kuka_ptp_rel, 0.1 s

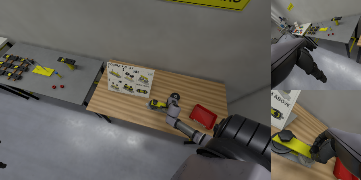R joints -30 15 91 -28 -52 88, 236 -450 974, -1 0 -100, 46 -89 -1, 30, tips 13 26 123, 22 69 125, 5 72 125, -12 41 58, -27 39 53. L joints 28 27 96 26 -87 3, 591 426 1312, 0 0 -100, -100 0 0, 96, tips 15 12 123, 26 -105 124, 5 -106 125, -16 -106 122, -40 -102 103. Torso joints 790. Base. Camera 205 -42 1882, 32 -30 -90, -69 -73 0

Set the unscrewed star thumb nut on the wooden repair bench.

R: PTP_REL {A1 -1.56, A2 2.24, A3 0.07, A4 4.13, A5 6.73, A6 -8.98}
R: GRIP(15.2)
R: SET_thumb({thumb_x 0.8, thumb_y -1.4, thumb_z 0.2})
R: SET_index({index_x 0.8, index_y 1.1, index_z 0.1})
R: SET_little({little_x -0.2, little_y 0.8, little_z -1.9})
L: PTP_REL {A1 0.05, A2 0.02, A3 -0.04, A4 0.01, A5 0.00, A6 -0.03}
